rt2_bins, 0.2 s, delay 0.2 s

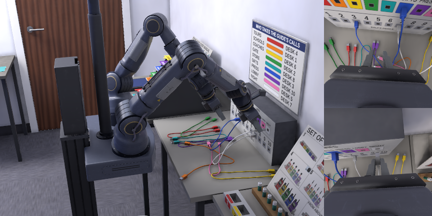R 613 -176 164, 50 0 -87, 0 -100 0, 14. L 520 23 144, 50 0 -86, 0 -100 0, 28. Base. Camera -92 -1559 938, 18 90 -40, 98 -21 -3

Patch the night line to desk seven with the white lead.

0 134 127 127 129 125 127 255 128 128 128 128 128 128 191 128 128 128
